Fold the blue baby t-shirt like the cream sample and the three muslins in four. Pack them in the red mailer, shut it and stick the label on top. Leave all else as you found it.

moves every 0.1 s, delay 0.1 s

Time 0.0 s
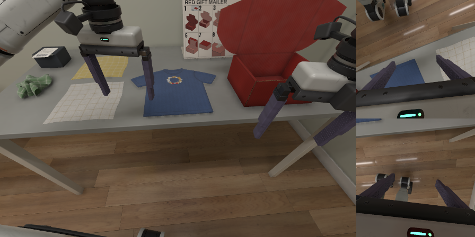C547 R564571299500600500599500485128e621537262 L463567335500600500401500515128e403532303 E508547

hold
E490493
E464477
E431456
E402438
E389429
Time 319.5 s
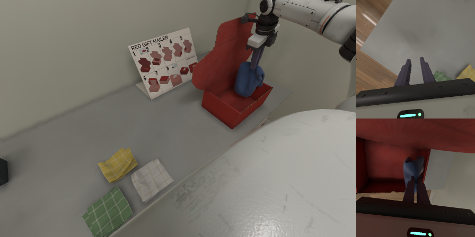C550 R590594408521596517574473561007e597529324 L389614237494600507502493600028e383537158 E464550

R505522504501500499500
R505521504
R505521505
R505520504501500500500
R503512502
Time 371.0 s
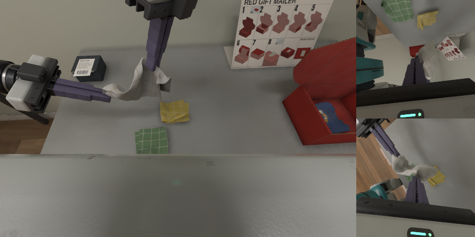C562 R483562318469595493557524578002e575512302 L453578308590543505494500600002e362541237 E500562

R498506499501496500500 L490478501499500506500
R498506499501496500500 L491479501500501506500
R498507499500495500500 L491479500500500507500
R498508499500495500500 L492478500499500507500
R498509498500495500500 L494477501499500506500
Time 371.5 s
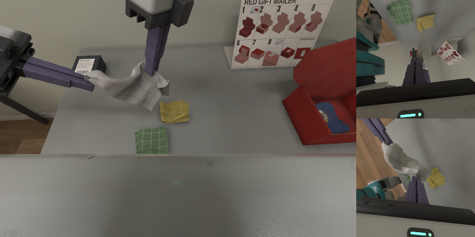C562 R482566317470595491550524583002e574515303 L448565308583555505494500600002e362536237 E500562

R498510498500496500500e498502501 L495477501500500506500
R498510499500496500500 L496477501500500507500
R498509499500495500500 L497479501499500507500
R499507500 L499487501
hold
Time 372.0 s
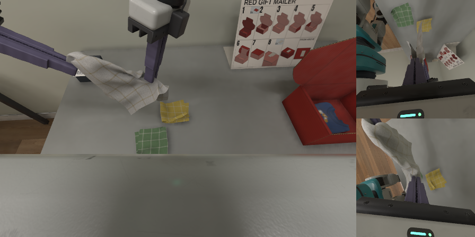C562 R481571316471595488543524587002e572517303 L446554309577564505494500600002e363541244 E500562

hold
L500500500
hold
R500499500500500500515 L499499500
R500498500500499500509 L499497500
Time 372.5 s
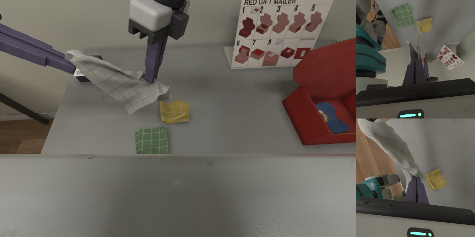C562 R481571316471595488543524587002e572517303 L446554309577564504494500600002e363542245 E500562

R501497500500498500520 L498495500
R501498500500497500500 L497495500
R502499500500497500517 L496496499
R502500500500498500500 L495497499
R502501500501497499506 L495498500
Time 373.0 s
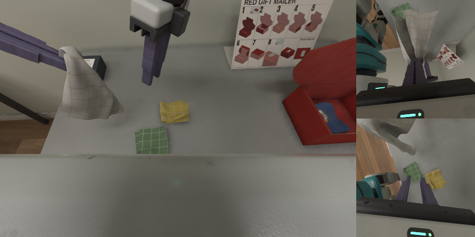C562 R481570316471595487540524589034e572517304 L444552309577564504494500600002e363541245 E500562

R504503501504495498500 L495499500500501501500
R506507502506493496500 L494500499
R508512502507492495500 L494500499500500501500
R509516502507492495505 L493500499500499501500
R511519503507492496500 L492500500500500502500
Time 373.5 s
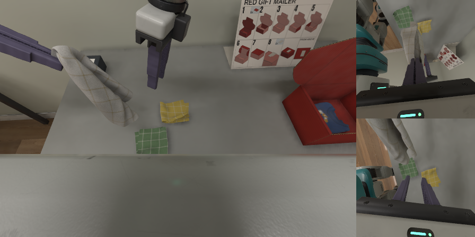C562 R485575317479598494529512595041e572517304 L441551308576565504495500600002e363540243 E500562

R512523504507492496500 L491500500
R512525505507492496500 L491501499500500501500
R511525505507492495505e502503500 L491501498500500501500
R509525504507492495500e501502500 L490500499500500501500
R507524503505493496500 L489499499500500501500
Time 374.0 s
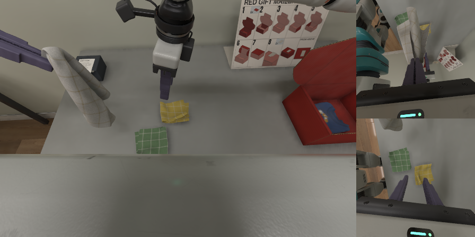C562 R491588320487599505515497599046e574519304 L435551308574567504495500600002e362538241 E500562

R506525503502494496500 L489500499499500502500
R505525503500495497503 L489500498
R504526504499496497500 L488500499500500501500
R504528504499496497500 L487500498500500501500
R503529504499495497500 L486501498500500501500
